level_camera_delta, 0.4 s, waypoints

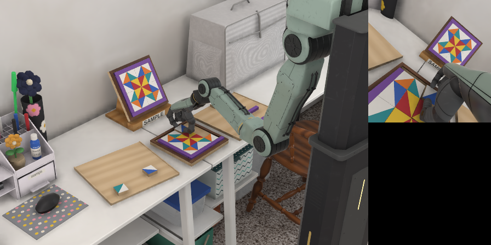R 0 1252 1975, 0 100 0, -74 0 67, 20, tips 22 29 129, 23 82 131, 8 54 76, -13 52 68. Base. Camera 1283, 0 53 85, 100 -1 0

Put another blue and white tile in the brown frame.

R501504496500500500484t500503498i501496499m500500500r500500500 B500500500
